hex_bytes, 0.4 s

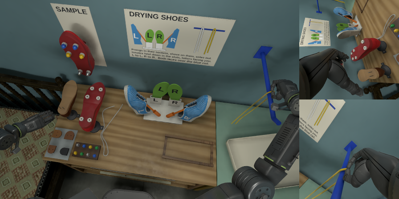R 503 676 400, 4 95 32, 13 -33 94, 0, tips 15 31 91, 17 43 92, 6 37 53, -8 36 47, -19 35 43. L -506 861 342, -22 77 60, -94 0 -34, 81, tips 12 10 103, 18 -89 104, 3 -90 105, -11 -90 102, -23 -87 86. Base. Camera 1953, 0 88 47, 100 -1 0

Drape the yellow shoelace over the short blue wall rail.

80381581082F7F8819FFF8037C18267F9831826800800800800800800800800800800800800800800800000800800800800800800800800800800800800800800800800800800
